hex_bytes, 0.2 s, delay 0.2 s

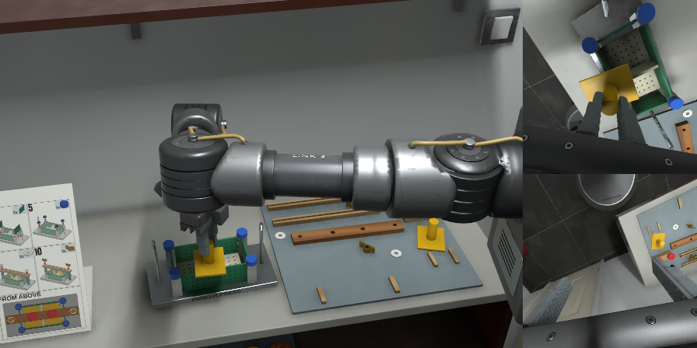R 604 615 1085, 0 100 0, -100 0 1, 110. L -115 927 1031, 1 100 0, 45 0 89, 20. Base. Camera 1066, 0 59 81, 100 1 0

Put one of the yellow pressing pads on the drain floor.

80080080080080080000086685E82580B7FD7B2FFF800800800
